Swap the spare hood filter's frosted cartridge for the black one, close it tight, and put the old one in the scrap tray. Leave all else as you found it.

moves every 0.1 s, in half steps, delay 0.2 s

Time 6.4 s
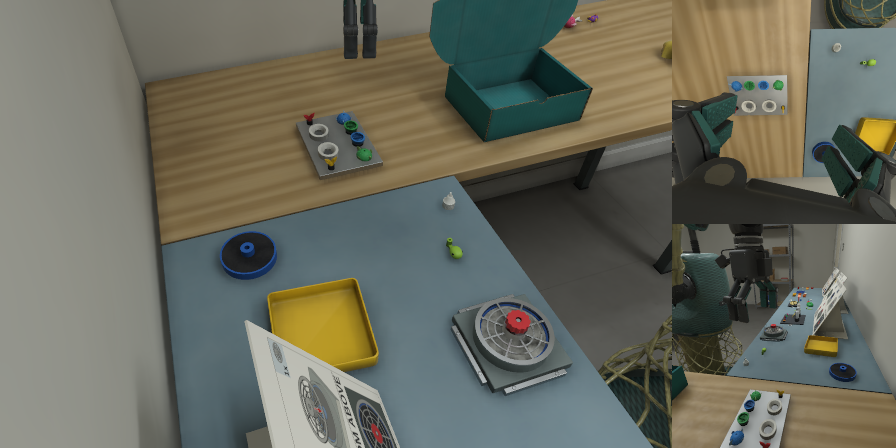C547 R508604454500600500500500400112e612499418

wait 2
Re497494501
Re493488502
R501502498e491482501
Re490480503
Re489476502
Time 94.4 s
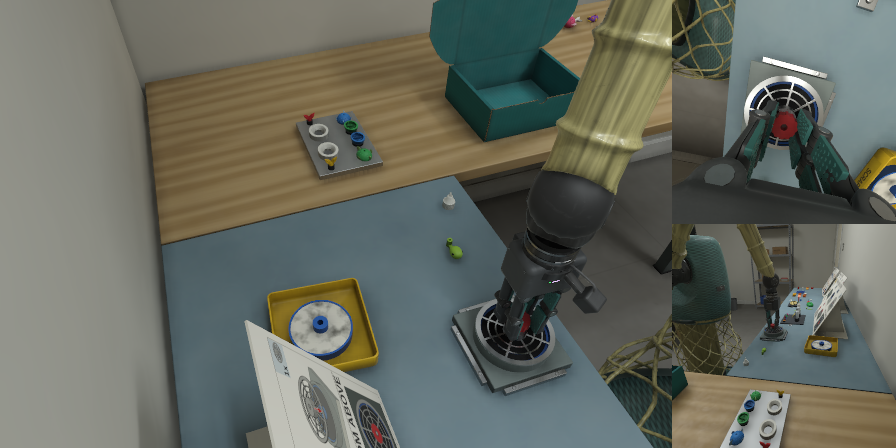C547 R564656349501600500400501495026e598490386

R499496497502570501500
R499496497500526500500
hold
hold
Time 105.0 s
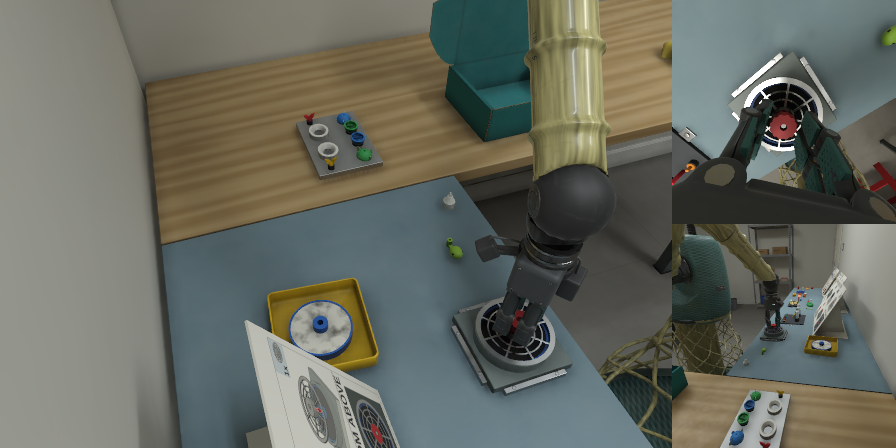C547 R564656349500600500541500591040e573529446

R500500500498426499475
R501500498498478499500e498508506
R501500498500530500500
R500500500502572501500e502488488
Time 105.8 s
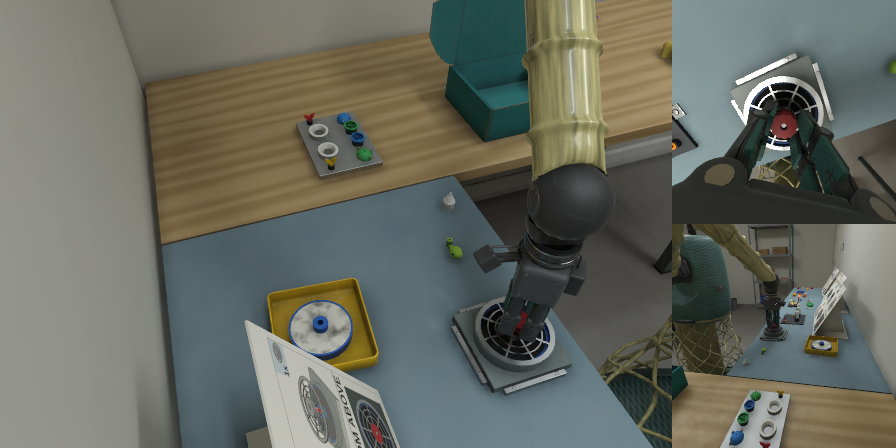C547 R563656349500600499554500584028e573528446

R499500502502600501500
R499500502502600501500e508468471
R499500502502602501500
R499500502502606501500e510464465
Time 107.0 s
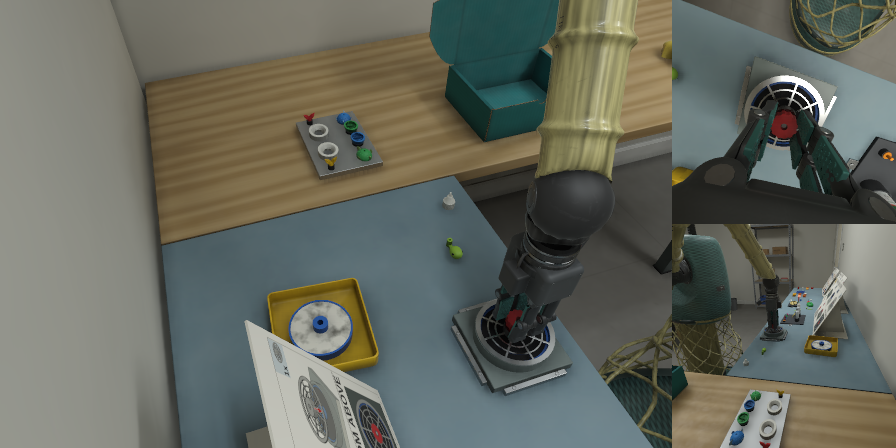C547 R563656349500600499514499401028e583504420

R500498500502614501500
R501498498502614501500
R501496498502616501500e538466414
R501496498502616501500
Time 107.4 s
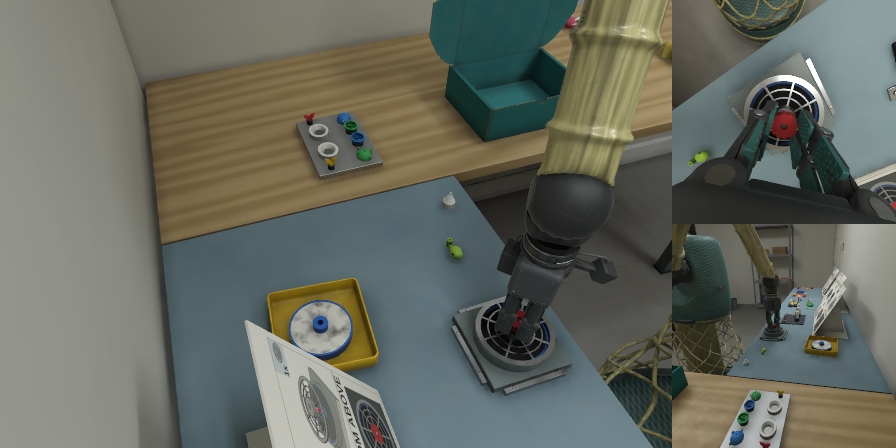C547 R563657349500600499433499426028e590495402

R501496498500614500500
R499496496500616500500e534482425
R499496496500616500500
R499496496500610500500
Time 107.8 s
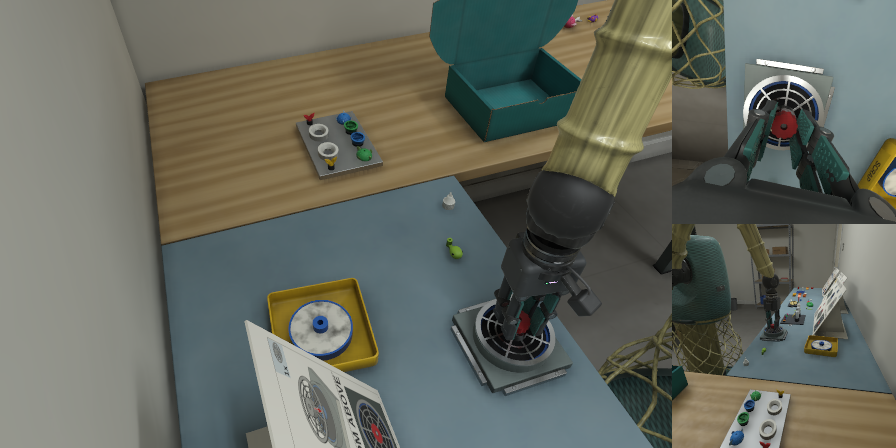C547 R564657349500600499400500506028e597490386

R499496496500570500500e520494463
R499496497500524500500
hold
hold
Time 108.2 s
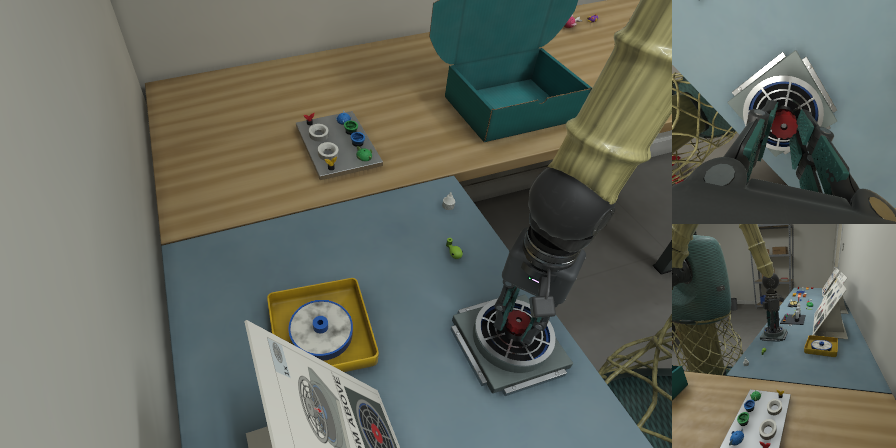C547 R564657349500600500418500557028e601489377

R500500500500500500500
hold
hold
hold
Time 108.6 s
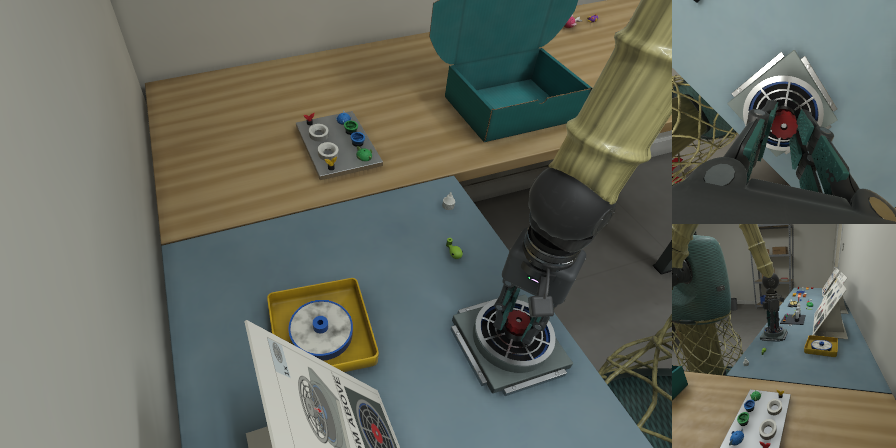C547 R564657349500600500418500557028e602489377

R500500500500500500500
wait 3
R499498497500484500511e500500500
R499496497500464500500
R499496497500432500500
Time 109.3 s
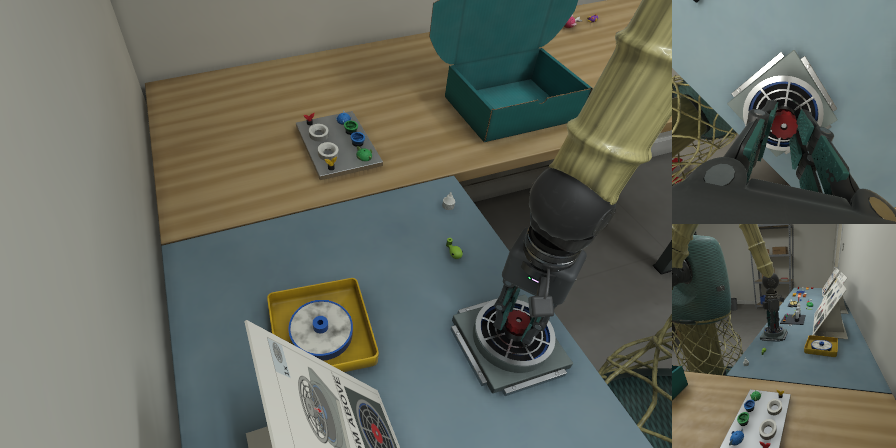C547 R564657349500600500417500556028e602489376

R500498500501402498500
R499500502501388498500
R500502500500384500500
R500500500500384500500e467518573
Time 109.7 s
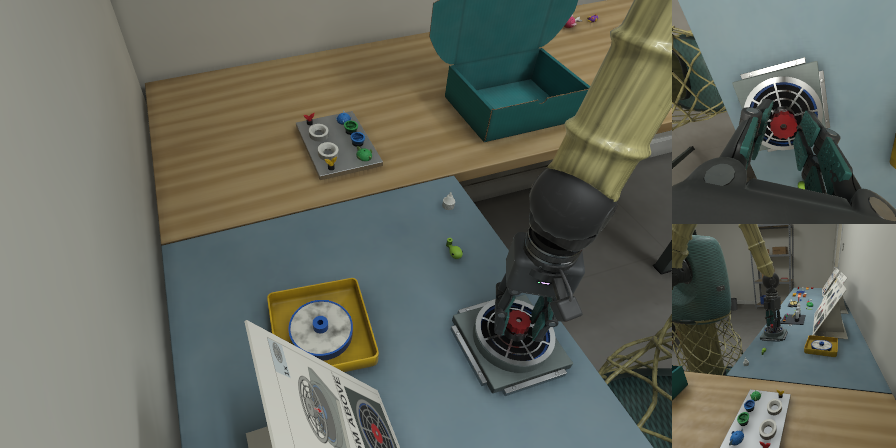C547 R564656349500600500401500511039e599489382

R501500498500386500500
R499502502500388500500e463530584
R502502501501386498500
R500500500500386500500
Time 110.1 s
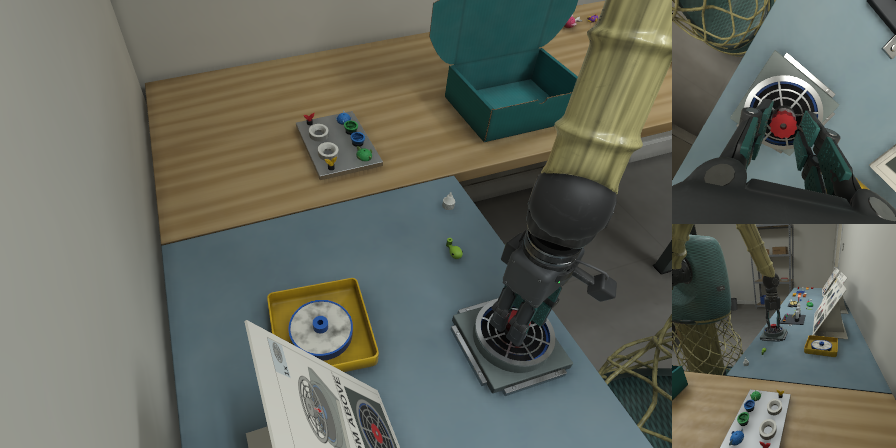C547 R563656349500600500429500429039e592493398

R500500500500386500500e467544580
R503500499500388500500
R500502500501390498500e470548570
R500502500501390498500
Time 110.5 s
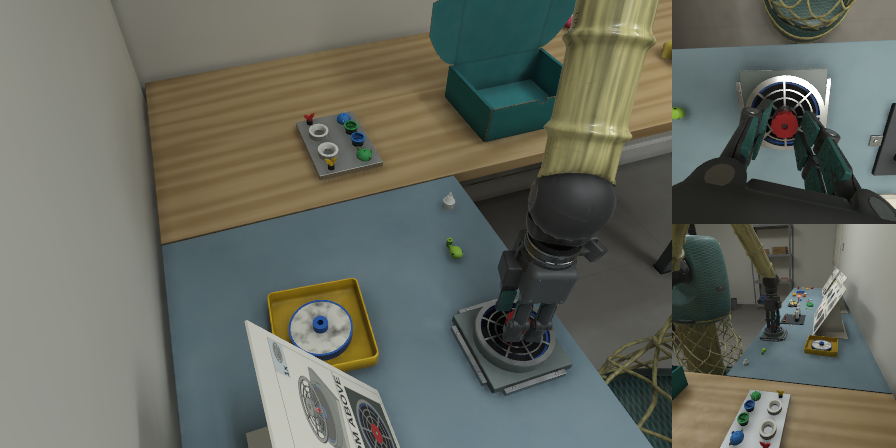C547 R564656349500600500521500402039e583504420

R501500498498390499500e477546558
R503500499498392499500e481544553
R502502501500394500500e484542543
R500502500500396500500
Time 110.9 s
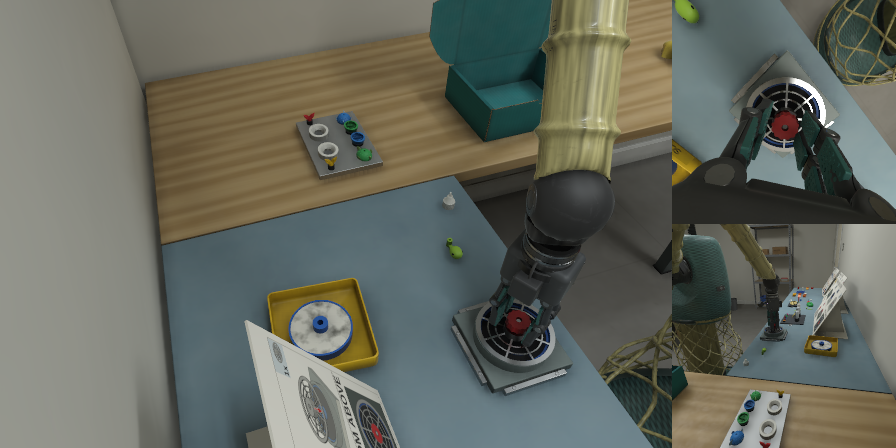C547 R563656349500600500581500442039e579512430

R501500498500396500500e488536534
R503500499500396500500
R500500500500398500500e490532528
R500500500500400500500
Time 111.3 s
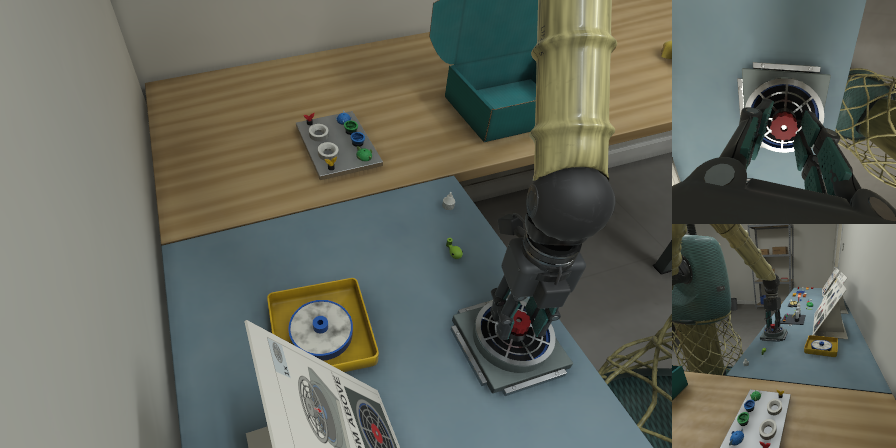C547 R564656349500600500596500529039e575522441

R500500500501400498500e491530524
R503500499499400497500
R500502500498400499500e494526521
R500500500500400500500e494524521
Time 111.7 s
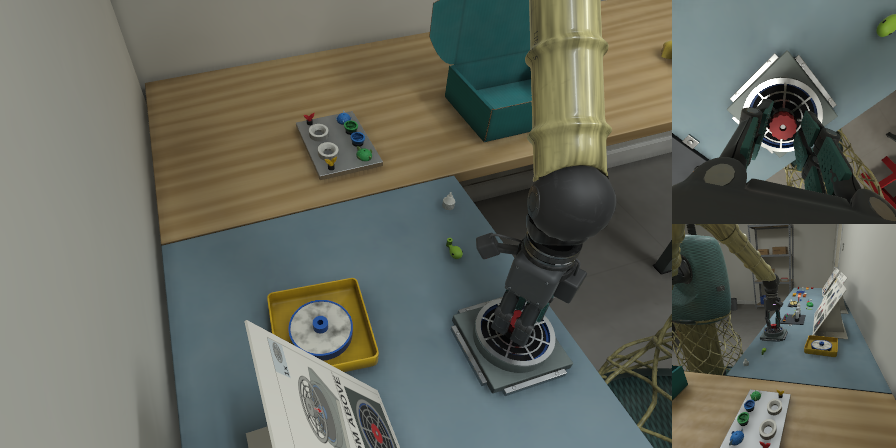C547 R563656349500600500548500588039e573529446

R501500498500430500476
R500500500500484500500
R501500498500536500500
R502500501500574500500e504484489
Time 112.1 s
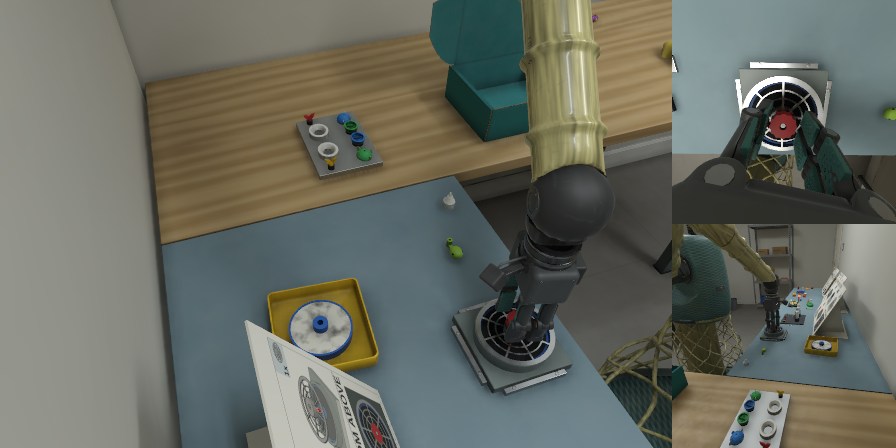C547 R563656349500600500491500600029e572532448

R502500501500596500500e505480487
R502500501502604501500e507474481
R502500501502606501500
R502500501502606501500e507470475
